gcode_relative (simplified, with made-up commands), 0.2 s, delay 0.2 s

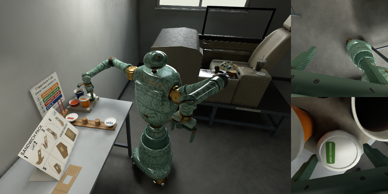R 298 -618 79, -1 0 -100, -20 -98 0, 110. L 353 448 372, 0 0 -100, 0 -100 0, 110. Base. Camera 955 739 1072, -60 -55 -58, -68 73 1

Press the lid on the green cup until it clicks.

T1 G91 G1 X0.4 Y0.2 Z11.8
